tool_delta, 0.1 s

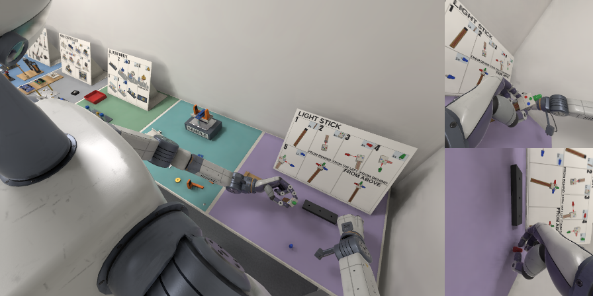R 456 796 248, 67 74 1, -2 0 100, 5, tips 17 33 106, 18 60 108, 7 44 74, -10 40 66, -21 39 60. L 215 684 327, 62 7 -78, -75 36 -56, 15, tips 15 -24 124, 15 -65 126, 7 -44 66, -10 -42 58, -22 -41 53. Base. Camera 810, -4 76 65, 100 5 0

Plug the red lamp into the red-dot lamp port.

R500500500500500500496t500502500i501495500m500500500r500500500l499500500 L500500500500500500485t500494499i501506499m500499500r500500499l500499500
